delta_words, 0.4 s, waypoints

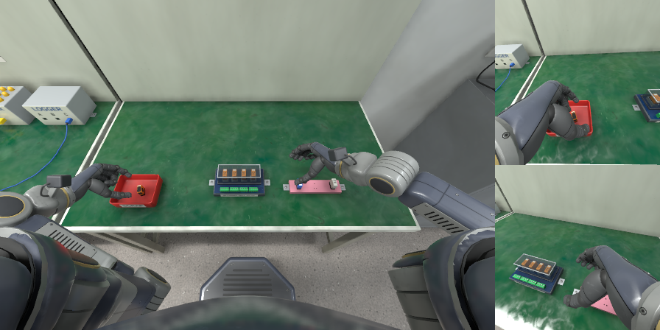R 143 479 296, -57 82 0, 0 0 100, 74, tips 15 2 124, 21 92 125, 3 92 125, -13 91 122, -28 93 108. L -348 496 251, 51 84 17, 30 0 -95, 33, tips 15 -13 125, 15 -80 126, 7 -44 72, -10 -41 63, -22 -40 56. Base. Head 0 57. Camera 632, 0 84 54, 100 0 0

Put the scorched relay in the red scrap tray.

R right 0 close 1t500500500i500500500m500500500r500500500l500500500 L right 25 up 22 near 33 tipright 2 open 1t500500500i500500500m500500501r500500503l501500503 B500500500 E500500
